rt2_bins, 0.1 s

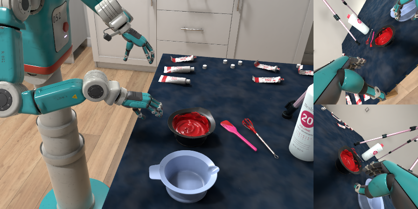R 369 -156 115, 33 14 -93, 90 24 36, 30, tips 10 15 82, 14 53 83, 3 55 82, -8 59 80, -18 59 72. L 300 19 179, 0 0 -100, -100 0 0, 63, tips 10 8 81, 14 -69 82, 3 -70 83, -8 -70 80, -19 -69 68. Camera 511 -790 601, -15 81 -57, 98 19 0

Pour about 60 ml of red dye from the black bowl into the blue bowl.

0 135 133 125 129 117 135 81 128 128 128 128 128 128 128 128 128 128 128 128 128 128 128 128 128 128 128 128 128 0 128 128 128 128 128 128 128 128 128 128 128 128 128 128 128
